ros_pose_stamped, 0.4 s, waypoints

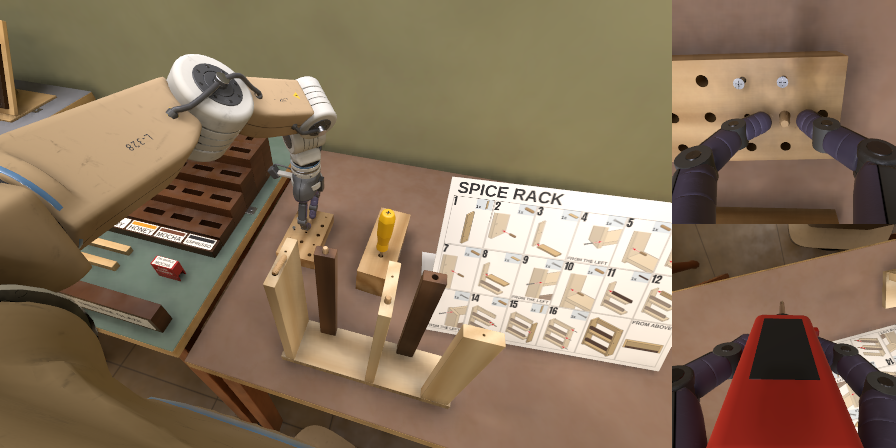R 330 -262 294, 0 0 -100, 0 100 0, 34, tips 0 -27 145, 0 24 146. L 507 367 47, 0 1 -100, 97 26 0, 18, tips 0 18 146, 0 -17 147. Base. Camera 88 41 616, 57 35 -74, 52 -86 0
right_pose: {position: {x: 0.3295, y: -0.2620, z: 0.2945}, orientation: {x: 0.000, y: -1.000, z: 0.001, w: 0.000}}
right_gripper: {position: 0.0344}
right_thumb: {thumb_x: 0.0000, thumb_y: -0.0269, thumb_z: 0.1448}
right_index: {index_x: 0.0000, index_y: 0.0242, index_z: 0.1456}
left_pose: {position: {x: 0.5071, y: 0.3667, z: 0.0472}, orientation: {x: -0.608, y: -0.794, z: -0.003, w: 0.003}}
left_gripper: {position: 0.0180}
left_thumb: {thumb_x: 0.0000, thumb_y: 0.0175, thumb_z: 0.1464}
left_index: {index_x: 0.0000, index_y: -0.0170, index_z: 0.1467}
base: {forward: 0.0000, left: 0.0000, turn_left: 0.000}

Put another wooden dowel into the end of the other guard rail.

right_pose: {position: {x: 0.3296, y: -0.2620, z: 0.2953}, orientation: {x: 0.000, y: -1.000, z: 0.000, w: 0.000}}
right_gripper: {position: 0.0194}
right_thumb: {thumb_x: 0.0000, thumb_y: 0.0123, thumb_z: 0.1257}
right_index: {index_x: 0.0000, index_y: -0.0277, index_z: 0.1086}
left_pose: {position: {x: 0.5071, y: 0.3668, z: 0.0472}, orientation: {x: -0.608, y: -0.794, z: -0.003, w: 0.003}}
left_gripper: {position: 0.0069}
left_thumb: {thumb_x: 0.0000, thumb_y: 0.0115, thumb_z: 0.1464}
left_index: {index_x: 0.0000, index_y: -0.0120, index_z: 0.1467}
